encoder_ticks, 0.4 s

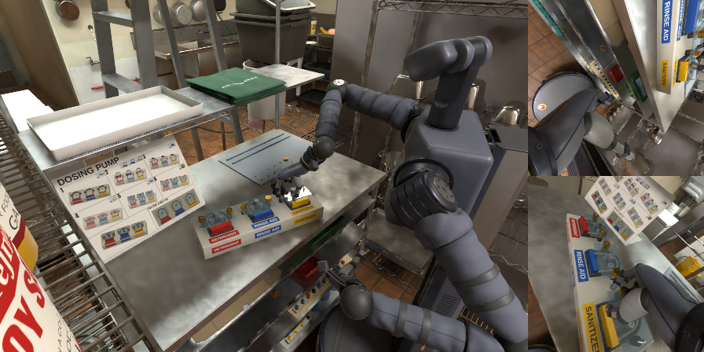R joints 96 24 -108 123 47 -71 105, 448 15 102, -2 14 -99, 99 16 0, 37, tips 15 25 124, 24 68 125, 5 86 126, -11 56 118, -21 39 59. L joints -53 24 27 138 91 -78 61, 193 176 51, -13 -99 -5, -51 3 86, 96, tips 15 12 123, 21 -106 124, 4 -106 125, -13 -107 122, -28 -104 102. Torso joints 731. Base. Camera 169 838 771, 34 -76 -56, -92 -40 -1
3144,2318,819,3450,2579,1241,3243,37,15,25,124,24,68,125,5,86,126,-11,56,118,-21,39,59,1447,2317,2359,3616,3080,1159,2742,96,15,12,123,21,-106,124,4,-106,125,-13,-107,122,-28,-104,102,731,0,0,2048

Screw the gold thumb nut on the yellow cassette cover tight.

3143,2320,818,3449,2579,1243,3241,33,16,25,125,24,69,126,4,77,125,-15,72,121,-21,39,59,1449,2318,2358,3617,3078,1160,2745,96,15,12,123,21,-106,124,4,-106,125,-13,-107,122,-28,-104,102,731,0,0,2048
